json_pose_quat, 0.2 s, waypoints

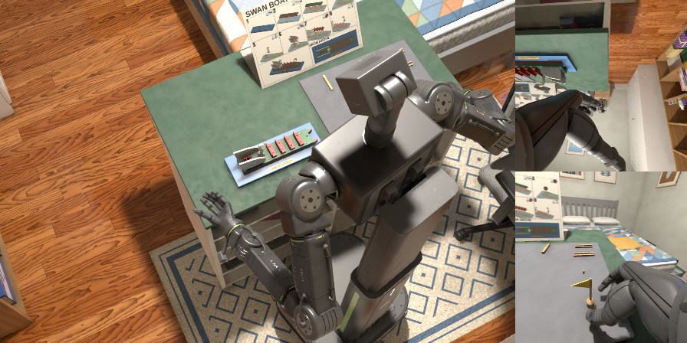R 223 -569 38, 41 42 -81, 71 -70 0, 23, tips 12 14 105, 12 61 105, 6 37 62, -8 34 55, -18 33 50. L 337 347 238, 88 38 28, -46 52 72, 81, tips 13 10 103, 18 -89 104, 3 -90 105, -11 -90 102, -24 -88 86. Base. Camera -344 622 1866, 36 -26 -90, -63 -78 -3
{"right": {"position": [0.223, -0.569, 0.038], "rotation": [0.120, -0.878, -0.368, -0.283], "gripper": 0.023, "thumb": [0.012, 0.014, 0.105], "index": [0.012, 0.061, 0.105], "middle": [0.006, 0.037, 0.062], "ring": [-0.008, 0.034, 0.055], "little": [-0.018, 0.033, 0.050]}, "left": {"position": [0.337, 0.347, 0.238], "rotation": [0.647, 0.130, 0.586, 0.470], "gripper": 0.081, "thumb": [0.013, 0.010, 0.103], "index": [0.018, -0.089, 0.104], "middle": [0.003, -0.090, 0.105], "ring": [-0.011, -0.090, 0.102], "little": [-0.024, -0.088, 0.086]}, "base": [0.000, 0.000, 0.000]}

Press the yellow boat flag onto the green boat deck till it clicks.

{"right": {"position": [0.224, -0.568, 0.036], "rotation": [0.119, -0.878, -0.368, -0.282], "gripper": 0.018, "thumb": [0.013, 0.018, 0.104], "index": [0.012, 0.059, 0.105], "little": [-0.018, 0.033, 0.049]}, "left": {"middle": [0.003, -0.089, 0.105]}}
